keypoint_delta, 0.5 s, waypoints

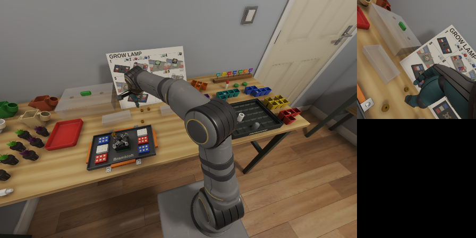R -209 431 496, 0 100 -1, -50 1 87, 18, tips 13 18 104, 13 61 106, 6 37 62. Base. Camera 548, 0 74 67, 100 0 0

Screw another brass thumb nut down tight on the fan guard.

R536515571512500504489500497t501499500i500501500m500500500 B500500500
